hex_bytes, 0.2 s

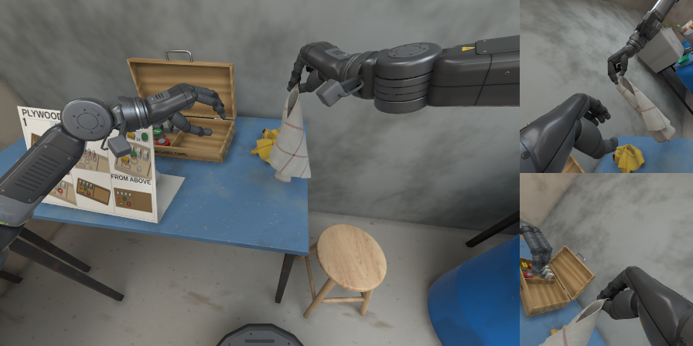R 78 198 452, -32 77 55, -39 -64 67, 0, tips 15 41 124, 24 48 125, 6 48 125, -10 43 56, -22 42 51. L -106 263 411, 59 72 36, -62 69 -38, 36, tips 15 -21 124, 21 -72 125, 4 -73 126, -12 -72 122, -28 -75 109. Base. Head 0 42. Camera 560, 0 72 69, 100 0 0

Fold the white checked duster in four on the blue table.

7D687F812800800800FFF8008008008008008008008008008008008008008008008789197C384079779F9F7800800800800800800800800800800800800800800800800800800800800
